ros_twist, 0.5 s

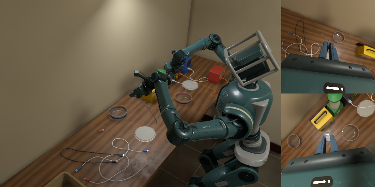R 504 -114 285, 40 -33 -86, -64 -76 -1, 15. L 567 254 336, 71 -2 -70, -2 -100 0, 9. Base. Camera 40 1164 1087, 38 -72 -58, -88 -47 0

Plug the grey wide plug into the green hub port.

right_twist: {linear: {x: 0.027, y: -0.143, z: 0.117}, angular: {x: -0.14, y: -0.23, z: 0.64}}
right_gripper: {position: 0.000}
left_twist: {linear: {x: -0.028, y: 0.011, z: 0.068}, angular: {x: 0.01, y: -0.03, z: 0.01}}
left_gripper: {position: 0.000}
cmd_vel: {linear: {x: 0.000, y: 0.000}, angular: {z: 0.000}}
